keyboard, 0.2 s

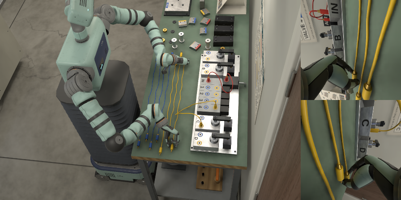R -98 1603 868, -11 71 -70, 99 -1 -16, 10, tips 13 24 104, 13 55 105, 6 36 62. L -3 1603 1437, 15 71 69, -98 1 20, 10, tips 13 -23 104, 13 -55 106, 5 -36 62. Base. Camera 1615, -11 80 59, 99 13 0

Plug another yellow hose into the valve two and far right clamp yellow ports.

R> f3 x6 thumb 0 2 0 index 0 -3 0 L> a1 f3 x8 thumb 0 -2 0 index 1 2 0
